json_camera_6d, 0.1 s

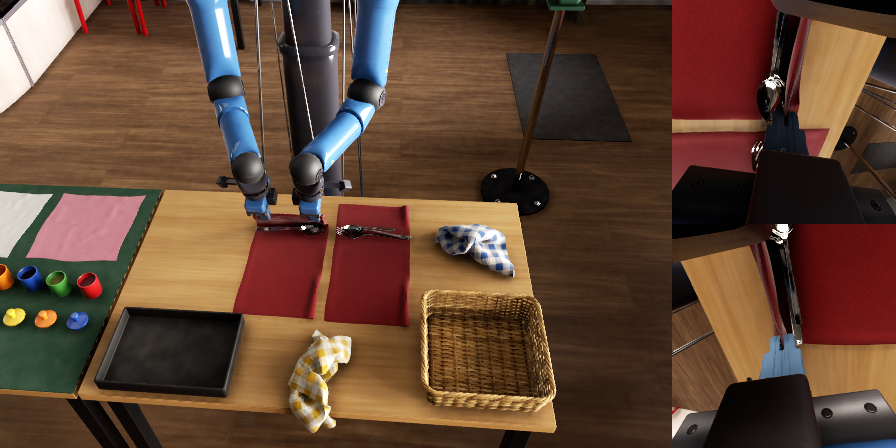R -190 -27 1556, 7 46 89, -9 89 -46, 3. L -56 -22 1545, 6 47 88, 8 -88 46, 3. Base. Camera 1156, -3 -70 -72
{"right": {"position": [-0.190, -0.027, 1.556], "rotation": [0.994, 0.046, -0.097, -0.085, 0.886, -0.455], "gripper": 0.003}, "left": {"position": [-0.056, -0.022, 1.545], "rotation": [-0.995, -0.044, 0.088, 0.080, -0.884, 0.461], "gripper": 0.003}, "base": [0.000, 0.000, 0.000]}

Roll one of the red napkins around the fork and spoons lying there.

{"right": {"position": [-0.191, -0.013, 1.549], "rotation": [0.994, 0.046, -0.097, -0.082, 0.911, -0.403], "gripper": 0.003}, "left": {"position": [-0.057, -0.009, 1.538], "rotation": [-0.995, -0.044, 0.087, 0.076, -0.911, 0.406], "gripper": 0.003}, "base": [0.000, 0.000, 0.000]}
